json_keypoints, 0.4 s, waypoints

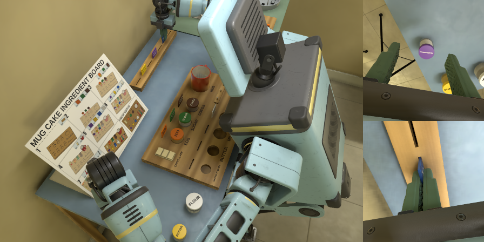R 663 -400 49, 0 0 -100, -100 -1 0, 2. L 413 447 146, 0 0 -100, -59 -81 0, 64. Base. Camera 143 640 941, 22 -54 -81, -93 -37 -1
{"right": {"points": [662.3, -400.0, 169.4, 674.0, -399.6, 49.4, 651.6, -399.9, 49.3]}, "left": {"points": [413.6, 446.6, 265.7, 388.6, 412.8, 145.6, 438.1, 481.1, 145.7]}, "base": [0.0, 0.0, 0.000]}

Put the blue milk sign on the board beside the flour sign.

{"right": {"points": [660.7, -396.4, 196.3, 671.4, -396.0, 76.4, 651.1, -396.2, 76.3]}, "base": [-0.2, -0.2, 0.000]}
